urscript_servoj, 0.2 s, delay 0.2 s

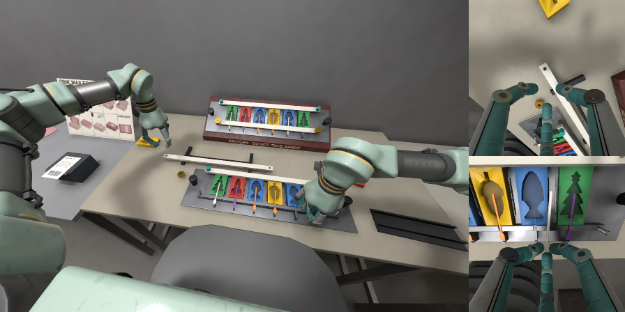R joints 88 46 -91 137 -128 109 -3, 342 -179 74, 0 -1 -100, -51 -86 1, 6, tips 0 -14 146, 10 7 146, -7 4 144. L joints 101 55 -102 87 -117 105 -1, 530 377 117, 0 0 -100, 100 1 0, 34, tips 0 25 147, 22 -12 147, -22 -12 147. Torso joints 355. Base. Camera 105 14 540, 68 11 -73, 16 -99 0
servoj([1.5309, 0.7970, -1.5926, 2.3990, -2.2392, 1.9015, -0.0484]) # right
rq_move(243) # right
set_thumb([0.000, -0.014, 0.146]) # right
set_index([0.010, 0.007, 0.146]) # right
set_middle([-0.007, 0.004, 0.144]) # right
servoj([1.7551, 0.9519, -1.7768, 1.5259, -2.0475, 1.8383, -0.0127]) # left
rq_move(194) # left
set_thumb([0.000, 0.025, 0.147]) # left
set_index([0.022, -0.012, 0.147]) # left
set_middle([-0.022, -0.012, 0.147]) # left
set_torso([0.355])
set_base([0.000, 0.000, 0.0000])

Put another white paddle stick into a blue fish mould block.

servoj([1.4948, 0.7137, -1.5983, 2.3810, -2.2734, 1.8932, 0.0134]) # right
rq_move(255) # right
set_thumb([0.000, -0.011, 0.144]) # right
set_index([0.007, 0.003, 0.144]) # right
set_middle([-0.006, 0.004, 0.144]) # right
servoj([1.7553, 0.9534, -1.7763, 1.5275, -2.0473, 1.8380, -0.0121]) # left
set_middle([-0.021, -0.012, 0.147]) # left
set_base([0.000, 0.000, -0.0004])
